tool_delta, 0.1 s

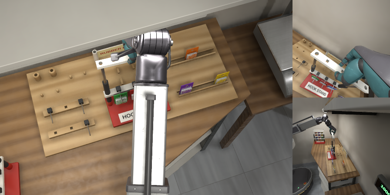R -43 970 513, -8 99 -14, -30 11 95, 2, tips 16 31 122, 15 64 122, 7 33 70, -8 28 65, -17 31 56. Camera 1324, 1 93 37, 100 -1 0

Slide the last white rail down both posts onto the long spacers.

R499501503500500500498t500508498i501492498m500500500r500500500l500500501
